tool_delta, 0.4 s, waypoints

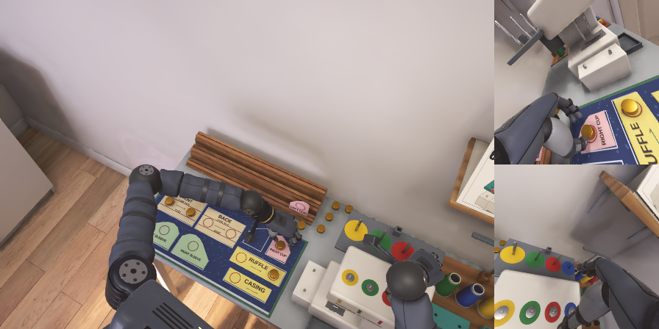R 360 977 327, 0 100 0, 80 0 61, 96, tips 15 -12 123, 21 106 124, 4 106 125, -13 107 122, -28 104 102. L 95 1280 545, 3 100 -1, -97 3 23, 33, tips 14 -23 124, 24 -71 126, 7 -71 125, -10 -40 66, -22 -39 59. Camera 2085, -2 83 55, 100 2 0

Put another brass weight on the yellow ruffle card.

R500500500 L425398501500498475502t500501500i500499500m500499500r500500500l500500500
